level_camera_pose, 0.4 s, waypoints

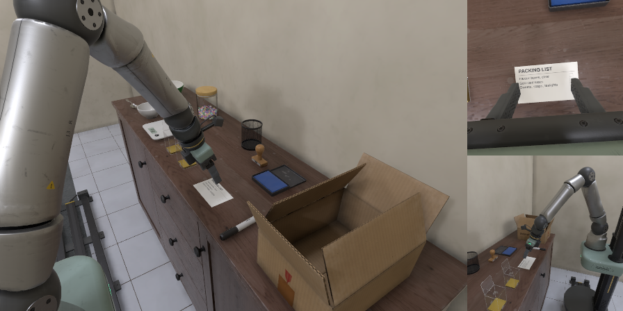R -77 490 703, 29 94 19, 53 0 -85, 74. Camera 1363, -1 52 85, 100 1 0
R481622426529594519553500415074

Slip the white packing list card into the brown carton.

R482625426528594519552502415074
